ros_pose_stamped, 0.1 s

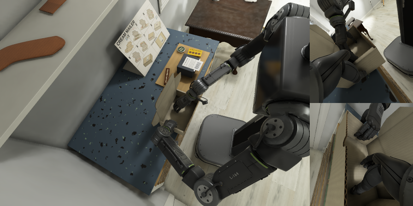R 388 24 814, 6 -4 -100, 70 71 1, 69, tips 11 -2 105, 18 80 105, 3 79 105, -10 81 102, -23 81 89. L 406 174 831, -3 2 -100, 14 99 2, 3, tips 13 -33 102, 18 -49 105, 4 -50 104, -10 -51 101, -23 -51 91. Base. Camera 313 391 1759, 25 -34 -91, -94 -31 -14
right_pose: {position: {x: 0.3882, y: 0.0241, z: 0.8139}, orientation: {x: 0.379, y: 0.925, z: -0.010, w: 0.034}}
right_gripper: {position: 0.0693}
right_thumb: {thumb_x: 0.0107, thumb_y: -0.0022, thumb_z: 0.1046}
right_index: {index_x: 0.0180, index_y: 0.0803, index_z: 0.1050}
right_middle: {middle_x: 0.0028, middle_y: 0.0789, middle_z: 0.1049}
right_ring: {ring_x: -0.0104, ring_y: 0.0810, ring_z: 0.1024}
right_little: {little_x: -0.0233, little_y: 0.0813, little_z: 0.0892}
left_pose: {position: {x: 0.4062, y: 0.1741, z: 0.8310}, orientation: {x: -0.070, y: -0.997, z: -0.011, w: 0.018}}
left_gripper: {position: 0.0033}
left_thumb: {thumb_x: 0.0134, thumb_y: -0.0331, thumb_z: 0.1020}
left_index: {index_x: 0.0182, index_y: -0.0486, index_z: 0.1045}
left_middle: {middle_x: 0.0042, middle_y: -0.0496, middle_z: 0.1040}
left_ring: {ring_x: -0.0102, ring_y: -0.0507, ring_z: 0.1010}
left_little: {little_x: -0.0225, little_y: -0.0512, little_z: 0.0914}
base: {forward: 0.0000, left: 0.0000, turn_left: 0.000}

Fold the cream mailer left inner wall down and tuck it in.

right_pose: {position: {x: 0.3873, y: 0.0218, z: 0.8037}, orientation: {x: 0.379, y: 0.925, z: -0.012, w: 0.033}}
right_gripper: {position: 0.0676}
right_thumb: {thumb_x: 0.0126, thumb_y: 0.0000, thumb_z: 0.1047}
right_index: {index_x: 0.0179, index_y: 0.0790, index_z: 0.1056}
right_middle: {middle_x: 0.0030, middle_y: 0.0797, middle_z: 0.1056}
right_ring: {ring_x: -0.0103, ring_y: 0.0804, ring_z: 0.1023}
right_little: {little_x: -0.0234, little_y: 0.0814, little_z: 0.0893}
left_pose: {position: {x: 0.4073, y: 0.1741, z: 0.8281}, orientation: {x: -0.069, y: -0.997, z: -0.012, w: 0.019}}
left_gripper: {position: 0.0002}
left_thumb: {thumb_x: 0.0182, thumb_y: -0.0647, thumb_z: 0.0824}
left_index: {index_x: 0.0162, index_y: -0.0290, index_z: 0.0952}
left_middle: {middle_x: 0.0042, middle_y: -0.0406, middle_z: 0.1003}
left_ring: {ring_x: -0.0100, ring_y: -0.0478, ring_z: 0.0999}
left_little: {little_x: -0.0225, little_y: -0.0507, little_z: 0.0913}
base: {forward: 0.0000, left: 0.0001, turn_left: 0.001}
